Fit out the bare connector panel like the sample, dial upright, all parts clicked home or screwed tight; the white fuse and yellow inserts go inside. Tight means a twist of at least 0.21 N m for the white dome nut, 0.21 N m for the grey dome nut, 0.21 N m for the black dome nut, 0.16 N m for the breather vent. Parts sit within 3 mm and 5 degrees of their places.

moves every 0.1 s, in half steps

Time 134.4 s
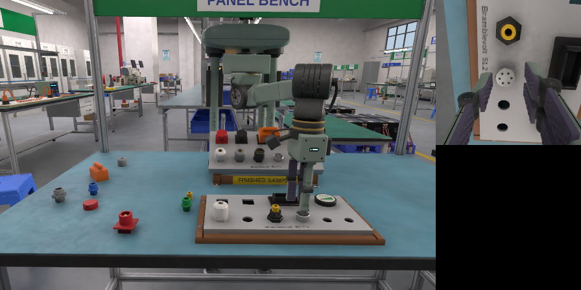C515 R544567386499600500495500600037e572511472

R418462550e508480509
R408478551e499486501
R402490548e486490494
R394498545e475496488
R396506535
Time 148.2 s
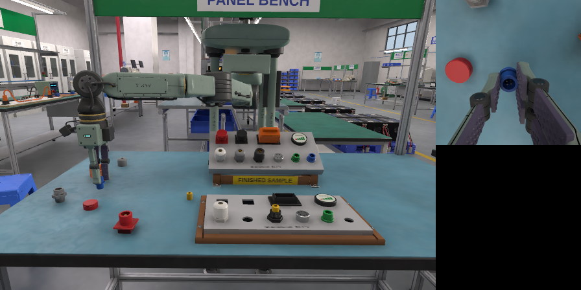C515 R421570426500600499497501600018e499513468

R601478471501488501500
R604480471503488500500
R604480471501490499500
R604484471501490499500
R606486469501488499500
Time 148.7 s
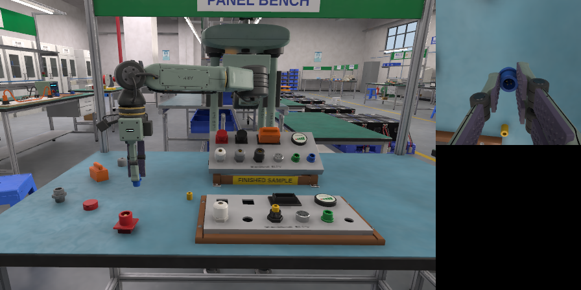C515 R449565418499600499487501599018e526509463

R604486471501488499500
R603486472501488499500
R604488471501488499500
R606490469501490499500
R601490471500490500500
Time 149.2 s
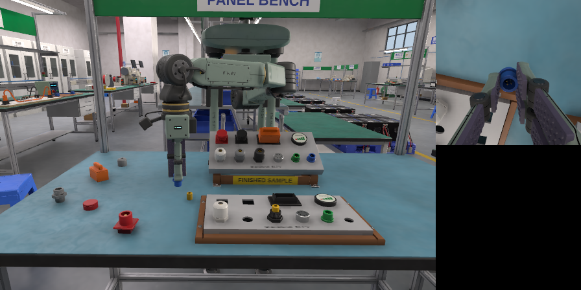C515 R478561411500600500477500597018e548506465

R603490469500488500500e566502515
R604492471500488500500
R604494471501490499500
R604492471501490499500
R601492471500488500500
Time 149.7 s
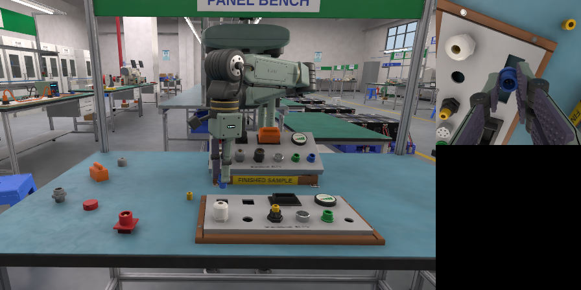C515 R506559403500600500466499594018e564506470

R606494469499488499500
R603498469499490499500
R603498469499490499500
R601498471500488500500
R604500471500488500500
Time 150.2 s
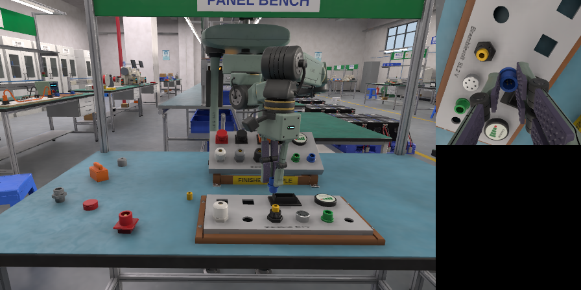C515 R534558395499600500456500590018e575507475

R603504472500490500500
R606506469500488497500
R603508469500488497500
R601512471499490499500
R593520473499490499500
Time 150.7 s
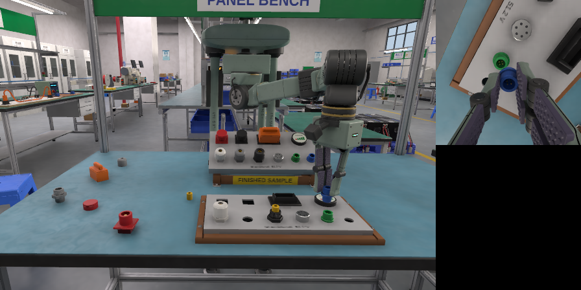C515 R563561387500600500447499585018e578509476

R579528478499490499500
R549530485
R523524492499498499500
R506514497
hold
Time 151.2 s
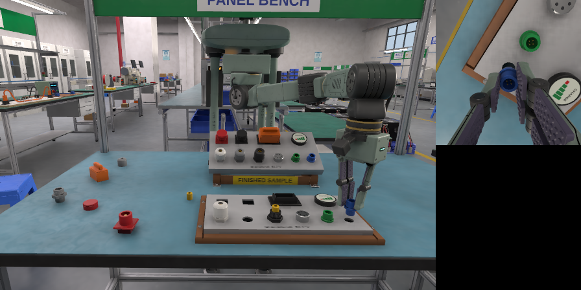C515 R572567385500600500444500583018e577513475

hold
hold
R499510499
R499520499
R499522499
R500518500
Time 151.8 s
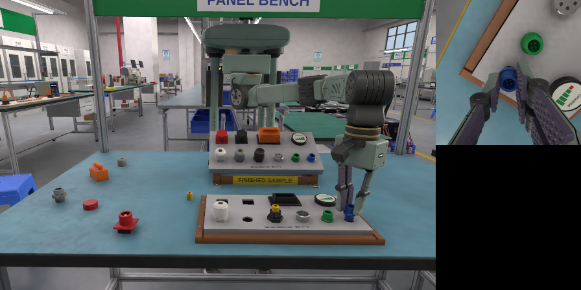C515 R572569384500600500444500583018e577515475

R500518500
R500522500
R500522500
R500520500
R499520499
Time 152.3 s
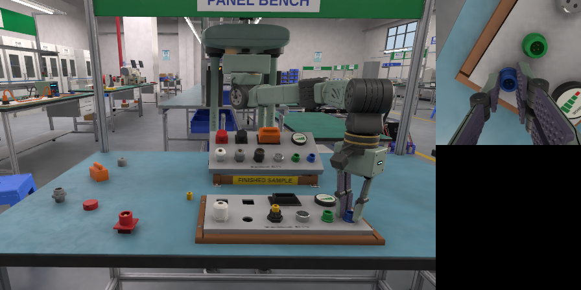C515 R572573385500600500444500583018e578516475

hold
hold
R500510500
R500502500
R499498499
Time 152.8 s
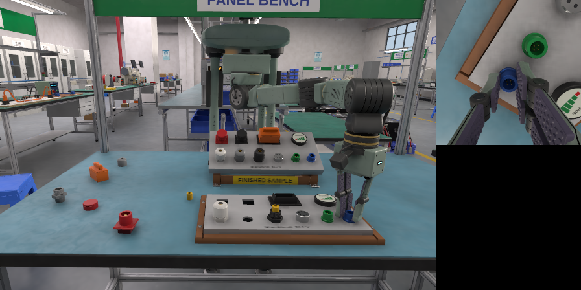C515 R572573384500600500444500583018e578516475

hold
R499496499
hold
hold
R500496500500500500511
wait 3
